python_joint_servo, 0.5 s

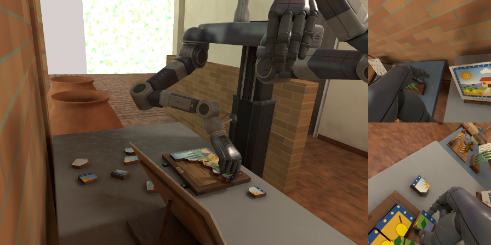R joints -5 57 -97 98 42 -54 23, 227 192 38, 0 0 -100, 5 100 0, 17, tips 15 24 124, 15 66 125, 7 45 63, -10 43 56, -22 42 51. L joints 81 103 -43 99 81 -109 45, 402 411 443, 0 0 -100, -87 -50 0, 96, tips 15 12 123, 21 -106 124, 4 -106 125, -13 -107 122, -28 -104 102. Torso joints 583. Base. Camera 829 689 475, -59 -74 -32, -79 61 6
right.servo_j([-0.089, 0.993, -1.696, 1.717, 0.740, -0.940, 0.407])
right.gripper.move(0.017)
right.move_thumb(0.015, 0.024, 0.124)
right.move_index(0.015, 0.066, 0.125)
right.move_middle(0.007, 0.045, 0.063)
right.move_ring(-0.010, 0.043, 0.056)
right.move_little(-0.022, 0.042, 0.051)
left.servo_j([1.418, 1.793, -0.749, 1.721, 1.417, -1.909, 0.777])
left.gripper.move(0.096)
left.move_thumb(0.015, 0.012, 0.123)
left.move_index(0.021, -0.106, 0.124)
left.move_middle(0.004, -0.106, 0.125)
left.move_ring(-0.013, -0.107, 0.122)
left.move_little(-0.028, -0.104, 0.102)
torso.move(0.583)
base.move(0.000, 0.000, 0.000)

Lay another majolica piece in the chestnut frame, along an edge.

right.servo_j([-0.086, 0.987, -1.701, 1.714, 0.732, -0.935, 0.406])
right.gripper.move(0.002)
right.move_thumb(0.016, 0.038, 0.121)
right.move_index(0.017, 0.053, 0.121)
right.move_ring(-0.010, 0.044, 0.055)
right.move_little(-0.021, 0.042, 0.051)
